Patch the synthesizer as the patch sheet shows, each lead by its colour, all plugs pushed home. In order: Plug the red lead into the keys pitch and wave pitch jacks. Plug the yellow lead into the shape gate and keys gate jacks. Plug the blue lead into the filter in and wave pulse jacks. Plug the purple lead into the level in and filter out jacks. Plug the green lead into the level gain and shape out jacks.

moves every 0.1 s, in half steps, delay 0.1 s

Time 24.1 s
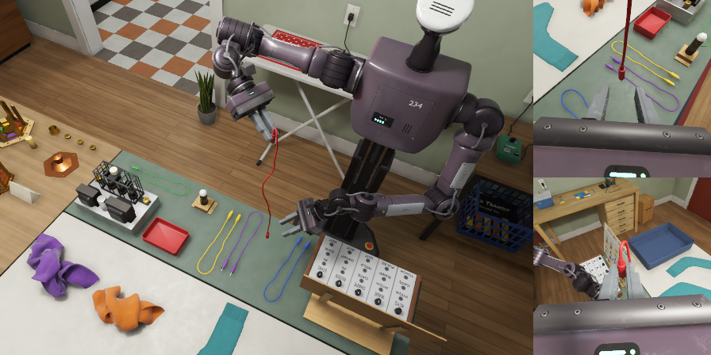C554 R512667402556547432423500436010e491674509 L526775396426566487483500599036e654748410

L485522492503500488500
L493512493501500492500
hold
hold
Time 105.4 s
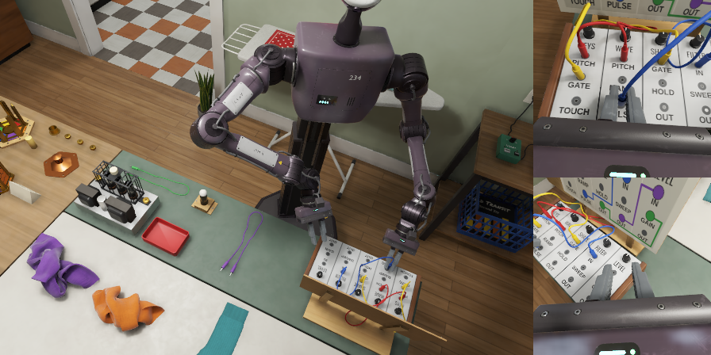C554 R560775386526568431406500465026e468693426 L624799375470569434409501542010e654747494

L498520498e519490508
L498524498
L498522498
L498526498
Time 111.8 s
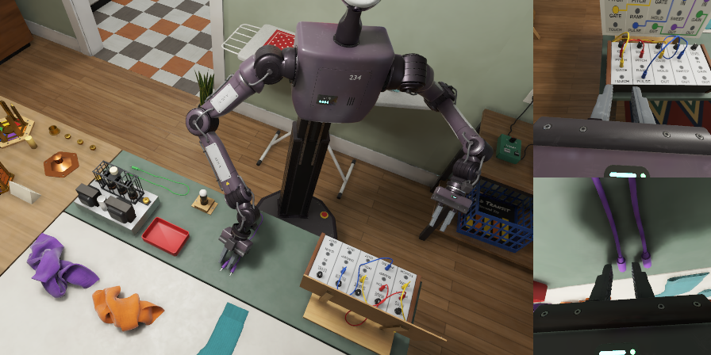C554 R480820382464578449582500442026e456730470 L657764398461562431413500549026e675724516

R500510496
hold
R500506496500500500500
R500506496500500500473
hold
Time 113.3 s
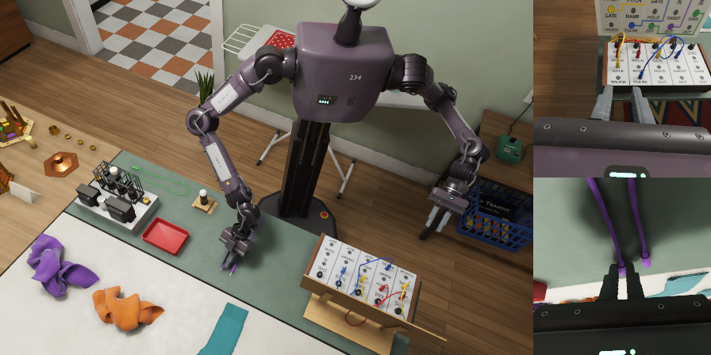C554 R480816382464578448582500442010e455728471 L654765397460561432414500551029e675725516

R502444498502492502500 L475508497
R506436499507486505500 L459512494500504500500
R510438499509474509500 L449514496500506500500
R516442498511464513500 L447516496500506500503
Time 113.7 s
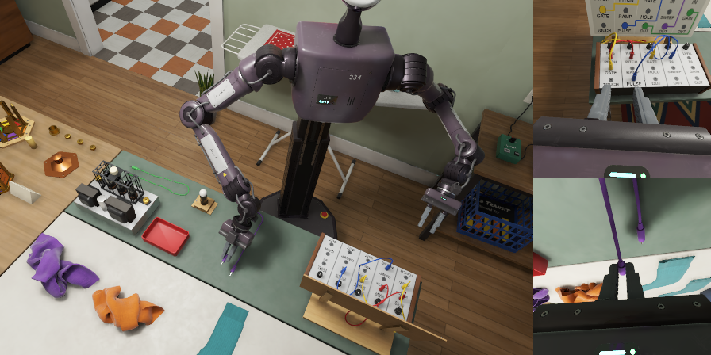C554 R482802382467578447588505453010e449723473 L646767397458561433415500553031e674726515

R522448500516454516500 L443518494500504500500
R526454499518446518500 L439518495500506500500
R528456501518442520500e477462496 L439518495500506500500
R528456501516442520500e479460494 L439518495500506500500
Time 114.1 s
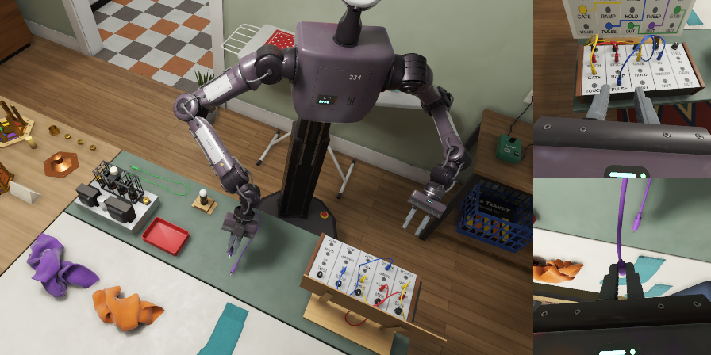C554 R488790383477581445597522492010e446716473 L634770397456561435418500557034e672729513

R528456501514440521500 L439518495500506502500
R528456501514440519500 L439516495500506502500e480516504
R528458503512440519500 L437518497500506500500e480518504
R528456503508440521500 L437518497500506500500e482514504
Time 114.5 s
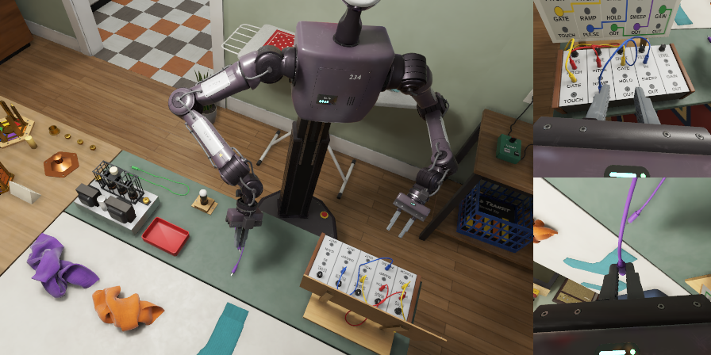C554 R494780384489583446585536538010e443710471 L620773396452561437420500560034e669733510

R528456501506440521500 L439516495500506500500e482514502
R528456501504440520500 L439516497500506500500
R528456501502438520500 L439516497500506500500
R528454503500438520500 L439514495500506500500
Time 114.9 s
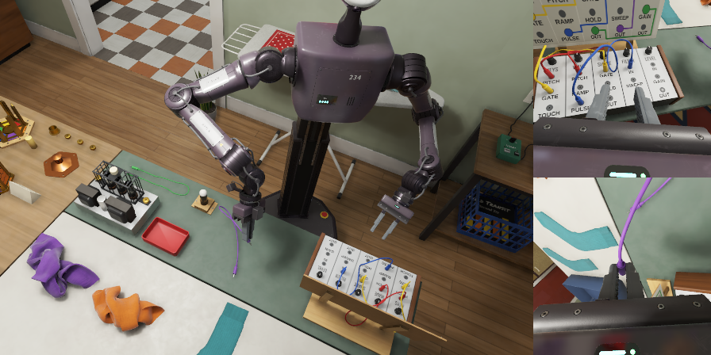C554 R501769385501584446552546572010e441705469 L607776395449561439423500564034e665738507

R528454503500438520500 L439512495500506502500
R528456501498440518500 L437510497500506502500e478516500
R528456501496440519500 L437508497500506500500e476516501
R528454503494438519500 L437508495500506500500e476514499
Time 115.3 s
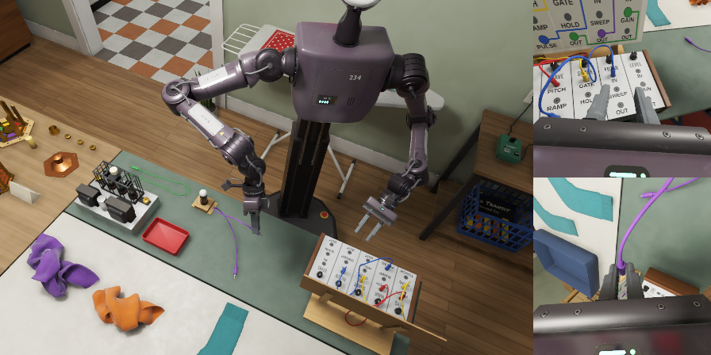C554 R508758387514584448506552585010e440701468 L594778395446561442426500568034e659743503

R528452503490438519500 L437506495500506500500e478512498
R526454501488440519500 L439506497500506500500e480512498
R524454501488440517500 L439504497498506500500e477512496
R520450500486440518500 L437502495498506502500e477512496
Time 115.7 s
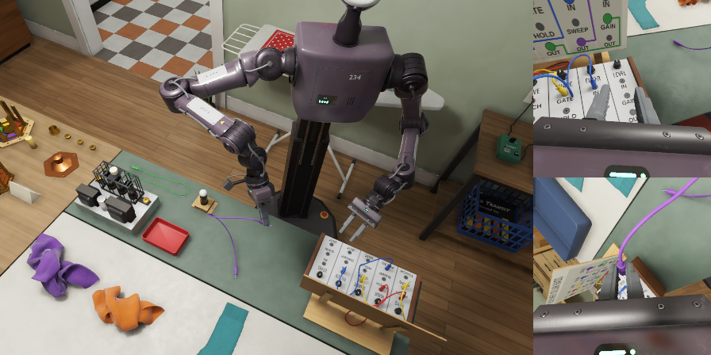C554 R514747388526583450460556572010e439697467 L580778394443560444430500571034e653747499

R514450498482440518500 L437504497500506500500e475512495
R508448497482440516500 L437504497500506500500e479510492
R504446498480440516500 L437504495500506500500e496502480
R504446498478442517500 L439506495500506502500e513496468
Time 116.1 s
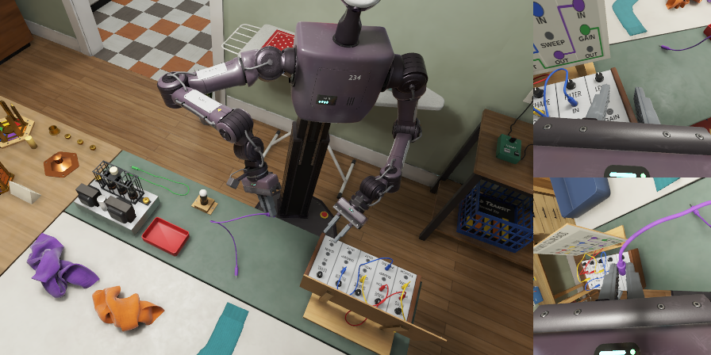C554 R517734389538580453426557537010e438692469 L566779394440560446433500574034e648749493

R504446496475442515500 L439506497498506502500e513498468
R502446496473442515500 L441510496498506500500e505500469
R500446496471444515500 L441514496500506500500e501498470
R502444496469444513500 L443522496500506500500e499498470
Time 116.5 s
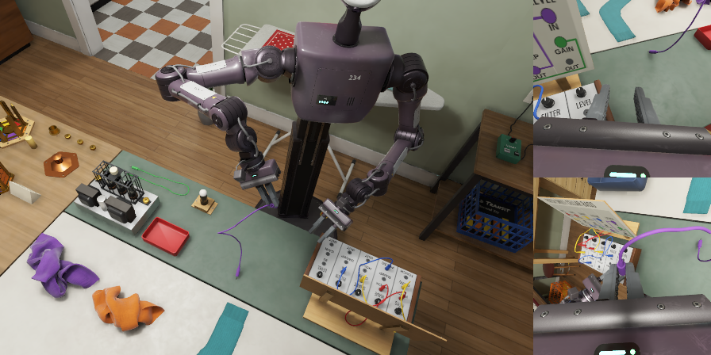C554 R518722389549575456414550490010e437688471 L553780393437559449436500577034e648750484

R502444496469444513500 L447526496500506500500e499498470
R502446496467446514500 L449528498500506502500e499498472
R504444496465446512500 L455532497e499496474
R502444498465446512500 L461536496498504500500e499496474
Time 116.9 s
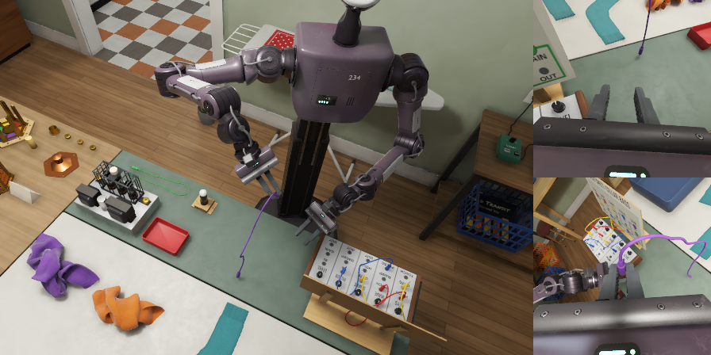C554 R519709389559570460424533444010e436686470 L543786393435558451439499580034e646749475

R500446498465448512500 L463536496e497496476
R500448496465452510500 L468536498500504500500e490500485
R502456496469460507500 L473530497e493500491
R502466496474468505500 L482522498e499498492
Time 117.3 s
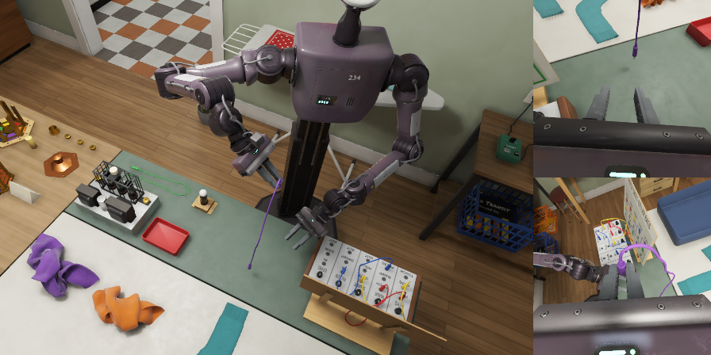C554 R519697390568565466448509415010e437686467 L536793392434558452442500581034e643749469

R500478496482478504500 L486516498e503496494
R498486496490488501500 L488516497500502500500e503496494
R498494496496494500500 Le506498497
R497500494498498500500 L498506498500500500500
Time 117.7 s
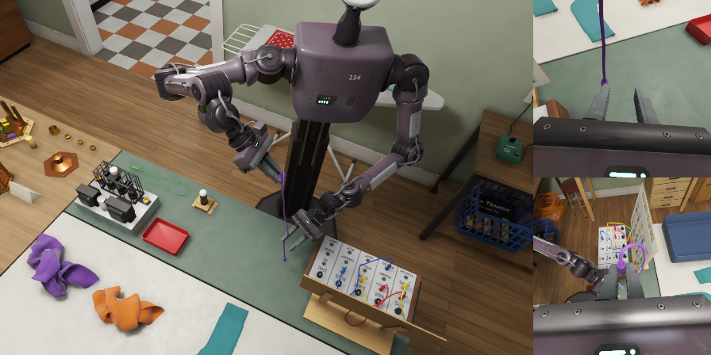C554 R519693390570563468458500409010e437686466 L533795392433557453442500582034e642748466

hold
L498504498
hold
hold
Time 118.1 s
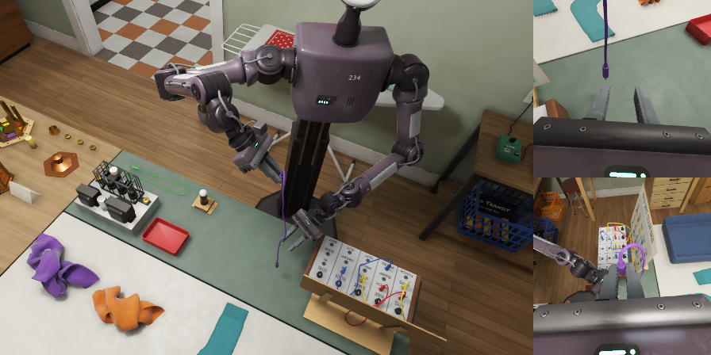C554 R520693390570563468458500409010e437686466 L534795392433557453442500582034e642748467

hold
hold
hold
hold
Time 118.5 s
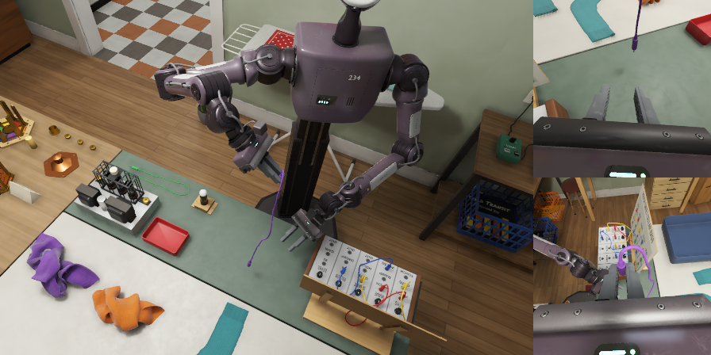C554 R519693390570563468458500409010e437686466 L534795392433557453442500582034e642748467

hold
hold
hold
hold
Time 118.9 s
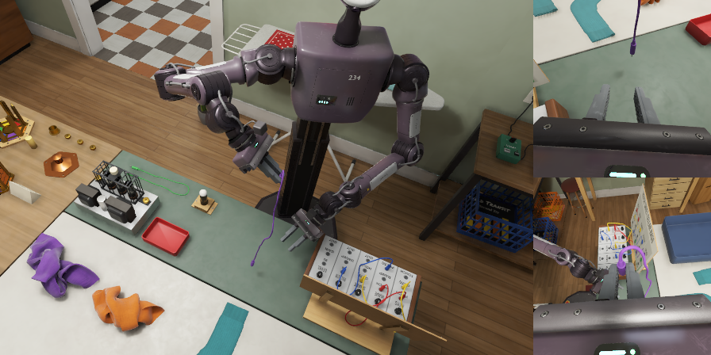C554 R519693390570563468458500409010e437686466 L534795392433557453442500582034e642748467

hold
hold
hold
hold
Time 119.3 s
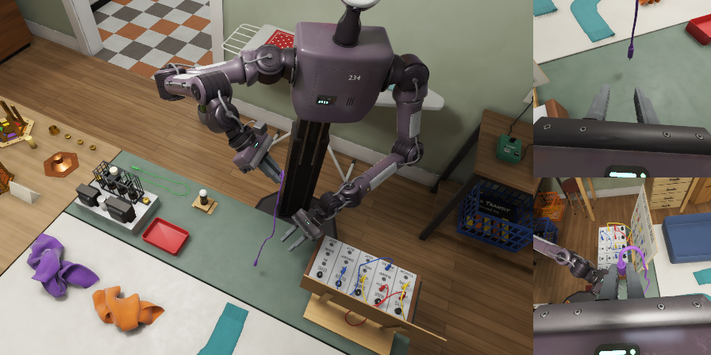C554 R519693390570563468458500409010e437686466 L534795392433557453442500582034e642748467

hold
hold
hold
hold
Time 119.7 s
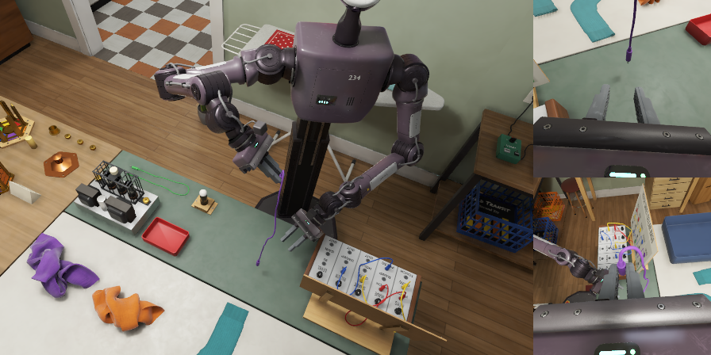C554 R519693390570563468458500409010e437686466 L534795392433557453442500582034e642748467

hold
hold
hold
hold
